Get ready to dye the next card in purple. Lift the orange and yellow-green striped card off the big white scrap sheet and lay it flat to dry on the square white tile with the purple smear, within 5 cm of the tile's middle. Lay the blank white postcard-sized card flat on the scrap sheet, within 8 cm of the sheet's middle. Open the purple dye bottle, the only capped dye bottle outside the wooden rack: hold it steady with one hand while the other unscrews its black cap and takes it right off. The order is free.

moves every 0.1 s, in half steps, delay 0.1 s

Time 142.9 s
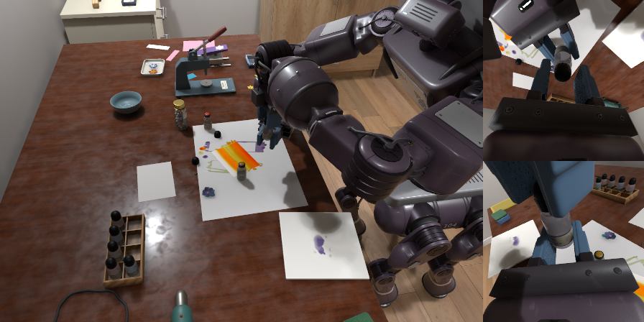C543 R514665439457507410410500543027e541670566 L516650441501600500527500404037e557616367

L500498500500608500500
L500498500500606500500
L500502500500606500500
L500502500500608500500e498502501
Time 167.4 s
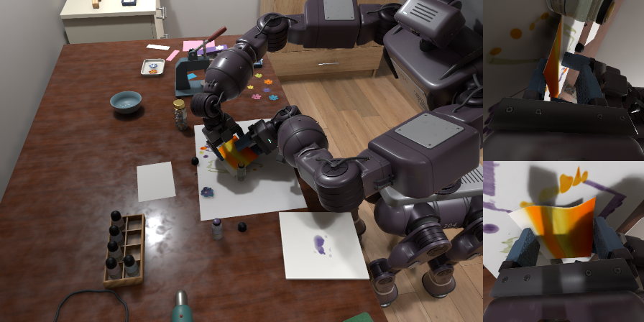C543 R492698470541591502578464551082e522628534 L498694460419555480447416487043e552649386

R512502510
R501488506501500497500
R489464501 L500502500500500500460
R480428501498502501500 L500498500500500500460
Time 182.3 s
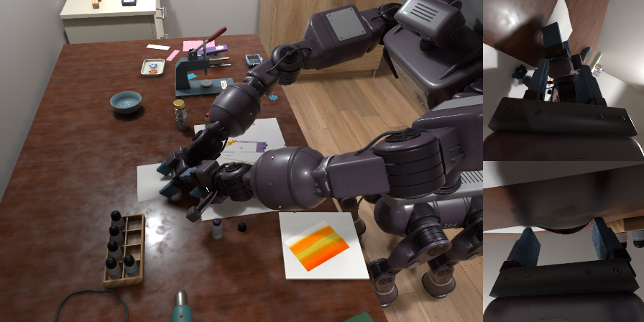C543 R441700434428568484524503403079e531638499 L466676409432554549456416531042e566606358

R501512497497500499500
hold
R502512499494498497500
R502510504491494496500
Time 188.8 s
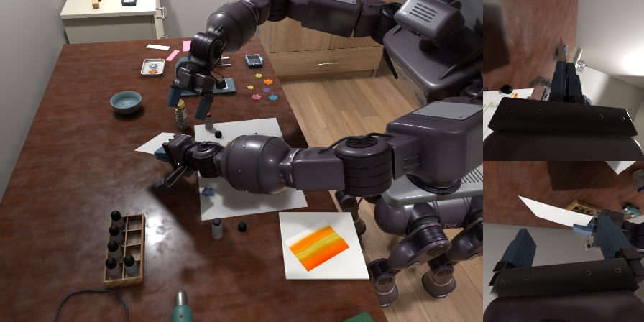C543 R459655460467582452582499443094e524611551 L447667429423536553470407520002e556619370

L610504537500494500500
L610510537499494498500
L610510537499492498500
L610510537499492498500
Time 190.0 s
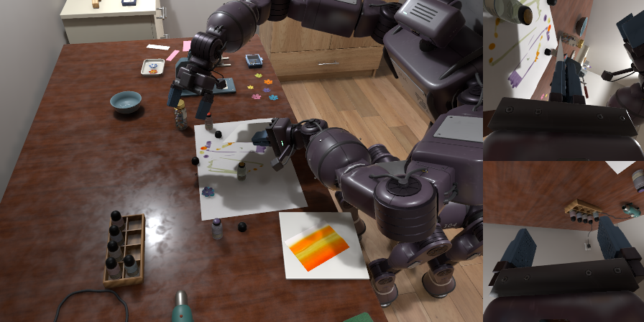C543 R459655460467582452582499443094e524611551 L510674450419543539461410519002e569627353

L506608499487500471500
L504588498487500475500
L499564498491500482520
L500534500
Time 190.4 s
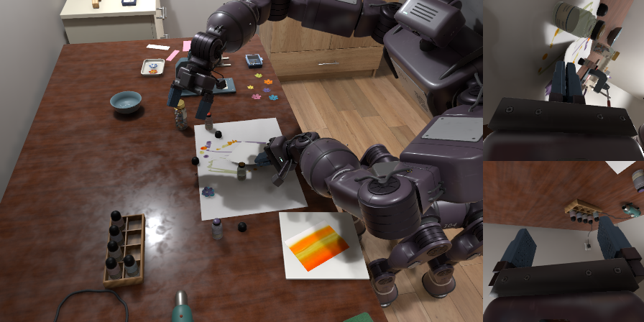C543 R459656460467582452582499443094e524611551 L512697450429562534444422527002e565633358

hold
hold
hold
hold
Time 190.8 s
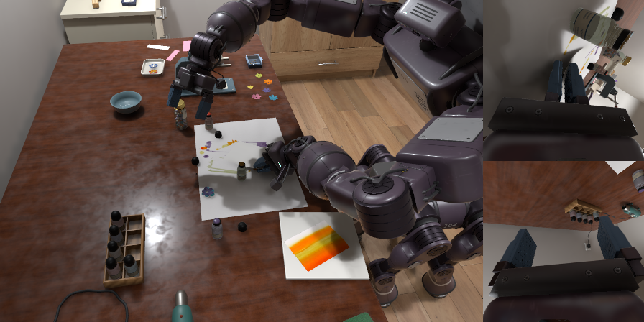C543 R459655460467582452582499443094e524611551 L512699450431564533443423528016e565633359

hold
L496496500
L494492501
L491488505
L493490504
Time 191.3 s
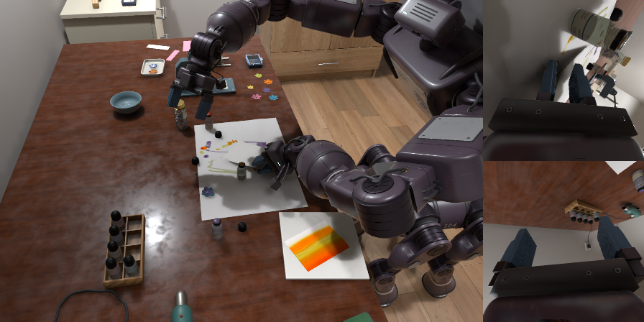C543 R459656460467582452582499443094e524611551 L512699451431564533442423528022e564633359

L495494503
hold
hold
L517500493
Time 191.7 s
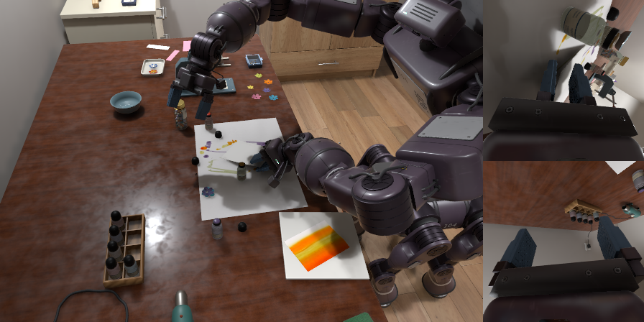C543 R459656460467582452582499443094e524611551 L511697451431564533442423528022e564632360

L535498484500500500504e515492481
L549492477499500498500
L550480476497500495520
L538452482493500488500
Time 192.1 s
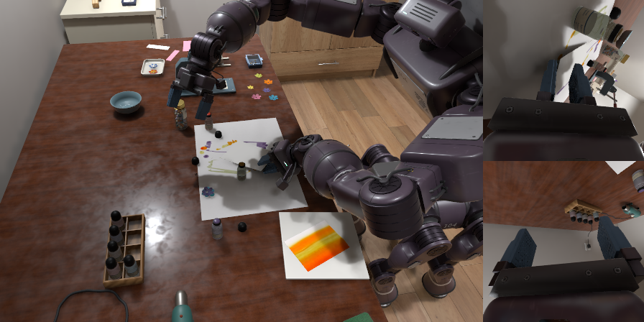C543 R459655460467582452582499443094e524611551 L519695447432565533441424528022e567629355

L521422489492500481535
L508404498491500480500
L506410499490500481515e499402507
L504430498492500484500e502422508
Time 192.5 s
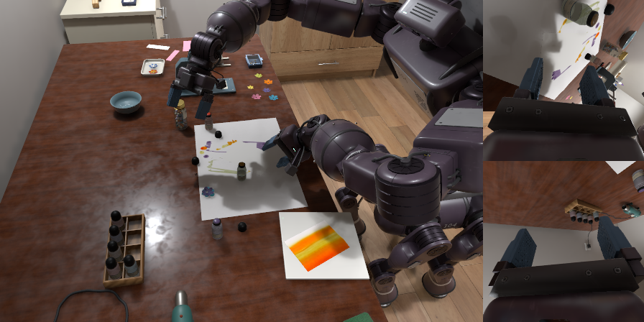C543 R459655460467582452582499443094e524611551 L522681446439574529433432532063e568617354

L502450499493500488500e504444507
L500472500
hold
L500500500
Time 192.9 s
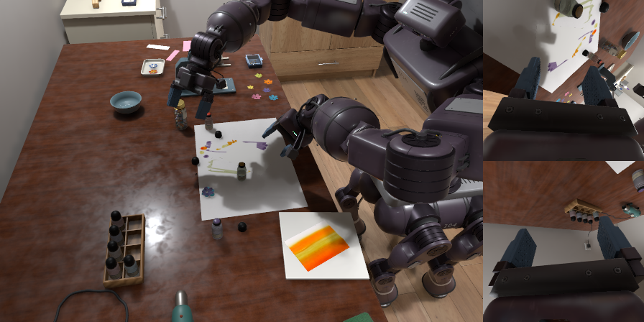C543 R459655460467582452582499443094e524611551 L522672446444579527429438534064e569604355

hold
hold
hold
hold
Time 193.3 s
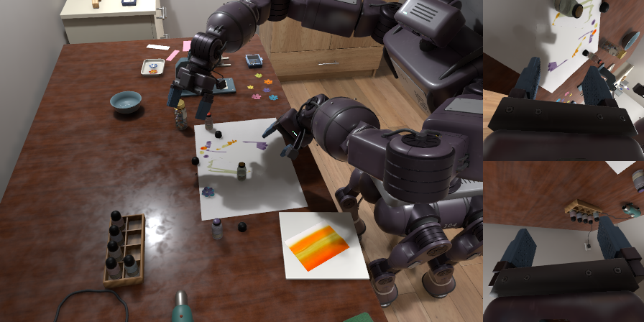C543 R459655460467582452582499443094e524611551 L522671446444579527429438534064e569604355

hold
hold
hold
hold
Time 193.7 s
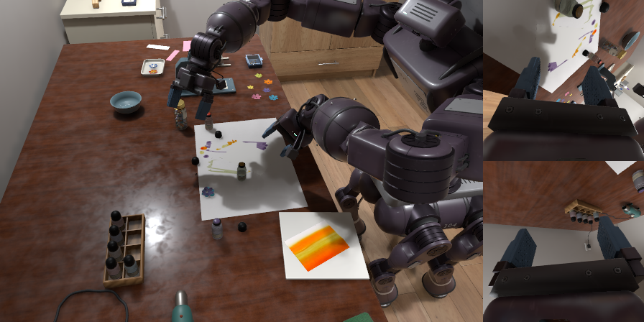C543 R459655460467582452582499443094e524611551 L522672446444579527429438534064e569605355

hold
hold
hold
hold
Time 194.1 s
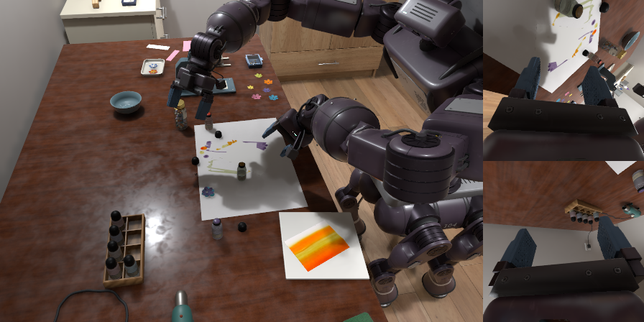C543 R459656460467582452582499443094e524611551 L522672446444579527429438534064e569605355

hold
hold
hold
hold
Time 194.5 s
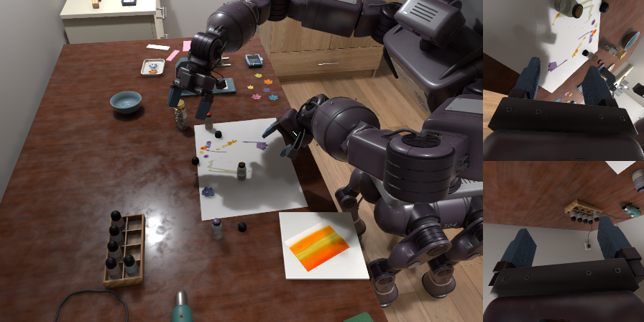C543 R459655460467582452582499443094e524611551 L522672446444579527429438534064e569605355

done
